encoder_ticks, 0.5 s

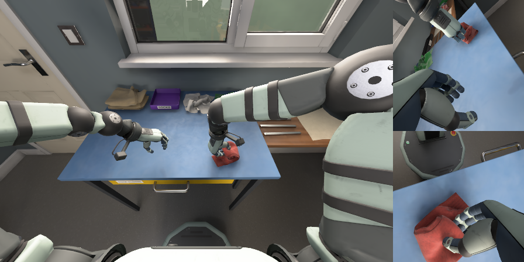R joints 140 4 43 108 45 -35 -105, 432 -120 861, 23 -66 -72, -25 68 -70, 19, tips 13 24 105, 17 55 105, 4 55 105, -11 55 102. L joints 157 34 12 125 1 -21 -72, 422 155 888, 1 -1 -100, -43 90 -1, 36, tips 13 -15 104, 18 -64 105, 3 -63 105, -11 -64 102. Torso joints 598. Base. Head 0 49. Camera 132 1 1328, 66 0 -75, 0 -100 0
3637,2096,2533,3276,2559,1653,856,19,13,24,105,17,55,105,4,55,105,-11,55,102,3835,2440,2189,3473,2064,1814,1233,36,13,-15,104,18,-64,105,3,-63,105,-11,-64,102,598,0,0,2048,2048,2602

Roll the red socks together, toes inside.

3639,2117,2545,3277,2546,1642,860,18,13,24,105,18,55,105,4,55,106,-11,55,102,3835,2440,2189,3474,2064,1814,1233,35,13,-15,104,18,-64,105,3,-64,105,-11,-64,102,598,0,0,2048,2049,2602
